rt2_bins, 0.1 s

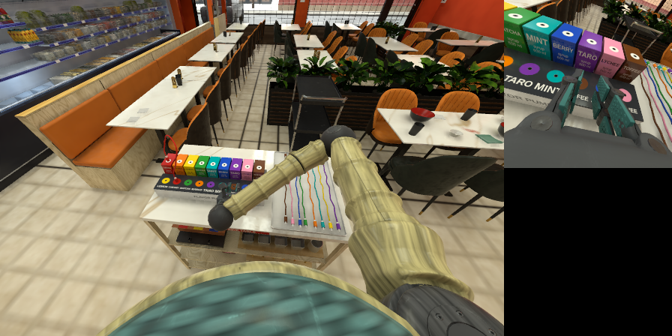R 639 -29 1029, 85 -26 -46, -29 -96 0, 27. Base. Head -11 46. Camera 130 -16 1689, 68 -14 -72, -19 -98 0

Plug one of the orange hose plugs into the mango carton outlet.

0 123 108 129 129 131 128 193 128 128 128 128 128
